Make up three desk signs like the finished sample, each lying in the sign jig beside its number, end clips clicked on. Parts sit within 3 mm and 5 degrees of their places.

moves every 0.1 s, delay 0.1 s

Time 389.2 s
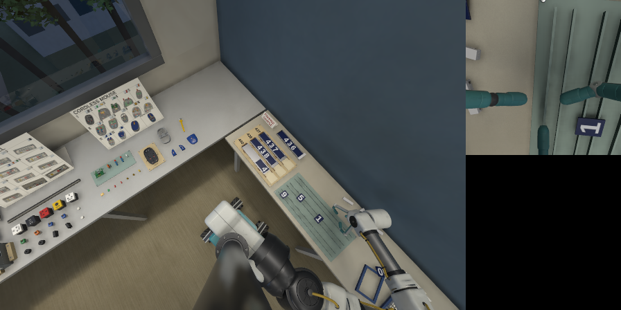C569 R651780261499600507402500482046t500471668i526515668m474515668e632666178

R565505448497510499500e497493490
R566505449497510499500
R565507449497509499500
R565508448497509499500
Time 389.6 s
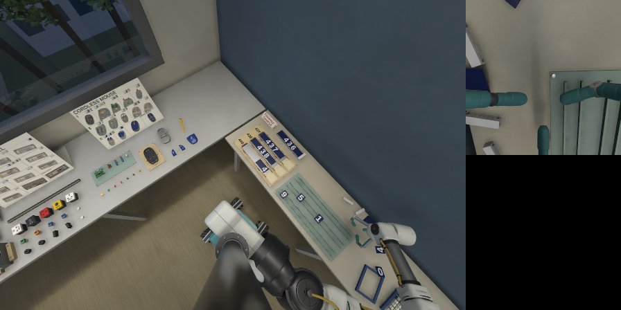C569 R672782245499600504400499493046t500471668i526515668m474515668e630664174

R565510448498508499500
R563511450498507499500
R554511458498506499500
R541511467
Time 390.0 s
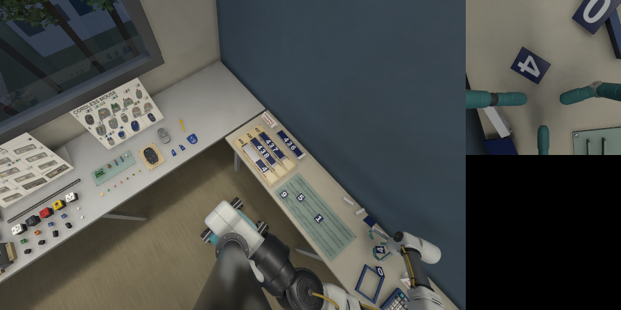C569 R693786228499600502400499502046t500471668i526515668m474515668e631665176

R524507480499502498500
R511503490
hold
R499499499
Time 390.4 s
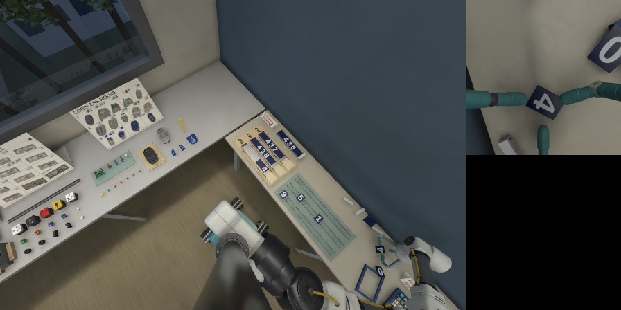C569 R702789222500600501400500505046t500471668i526515668m474515668e632669181

hold
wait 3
R497497500
hold
hold
